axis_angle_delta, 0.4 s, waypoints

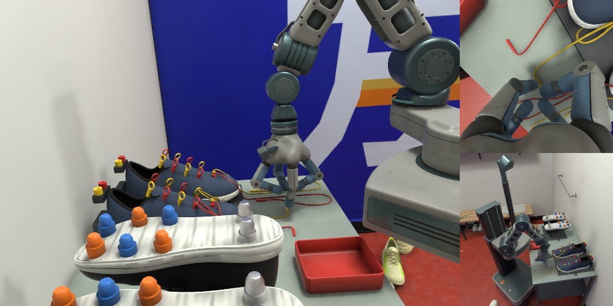R 367 132 34, -11 6 -99, 84 -52 -12, 5, tips 0 -7 159, 20 0 125, 0 17 125, -21 0 125. Base. Camera -122 708 433, 72 -60 -34, -66 -75 -7

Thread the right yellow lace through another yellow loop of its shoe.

gripper: 3.1; thumb: 0.0 -3.5 0.8; index: 0.0 0.0 0.0; middle: 0.0 -0.7 0.2; ring: 0.0 0.0 -0.1
base: 0.0 0.0 0.0
